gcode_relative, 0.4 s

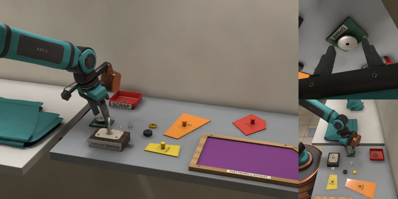R 600 -224 37, 28 -18 -94, 55 83 0, 53. Camera -817 -781 758, 88 24 -40, 27 -96 0

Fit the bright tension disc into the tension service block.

G91 G1 X0.1 Y0.1 Z-3.4 A0.0 B0.1 C-0.3 S53.1
